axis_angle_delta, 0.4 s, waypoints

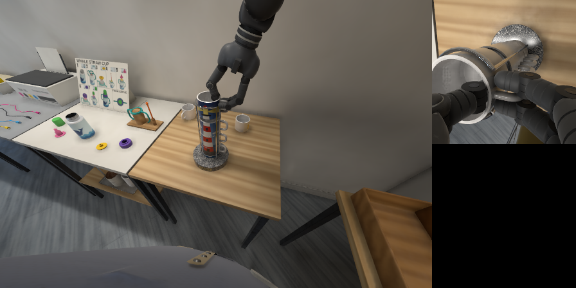R 545 160 1079, -3 30 -95, 7 -95 -30, 0, tips 0 -18 178, 15 -1 168, -15 0 168. Camera 131 26 1331, 65 25 -72, 35 -94 0

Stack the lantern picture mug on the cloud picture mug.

position: -0.1 -0.1 -1.5; rotation: 0.96 0.14 0.25 0.2; thumb: 0.0 1.6 -0.6; index: 0.0 -1.2 -0.7; middle: 0.0 -1.2 -0.7
